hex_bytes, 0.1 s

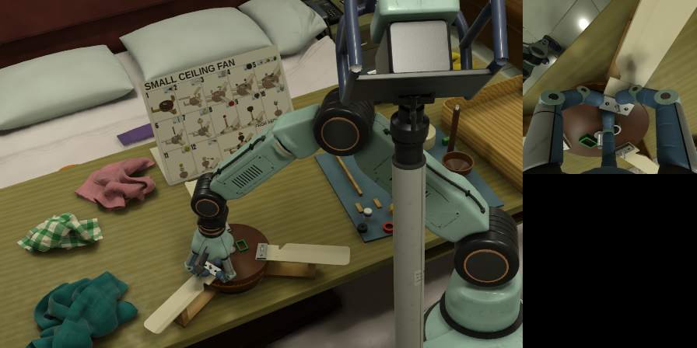R -180 1221 1073, -7 100 3, -71 -7 71, 22, tips 0 -18 131, 17 7 132, -19 8 132. Base. Camera 1290, -4 65 76, 100 6 0

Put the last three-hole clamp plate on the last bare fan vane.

800800800800800800F2780080080081880580F7E680780D800800800
